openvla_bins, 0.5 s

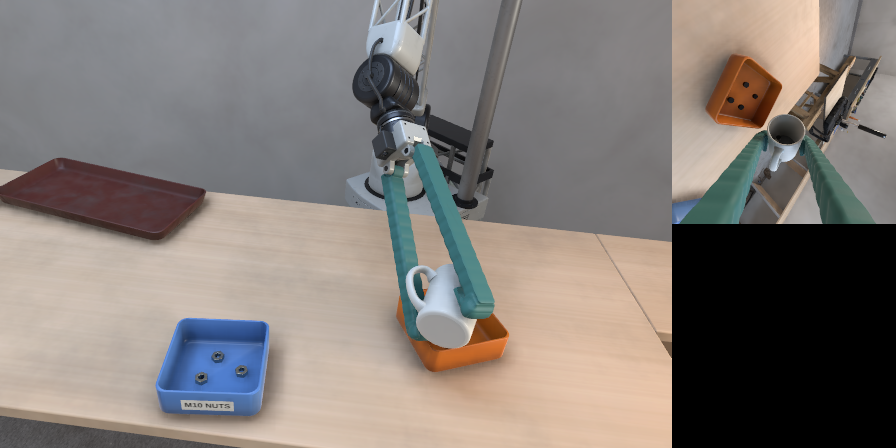R 156 126 698, 17 89 -43, 53 -45 -72, 80. Camera 602, 7 -84 -54

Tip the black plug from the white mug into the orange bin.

134 124 127 112 99 140 96
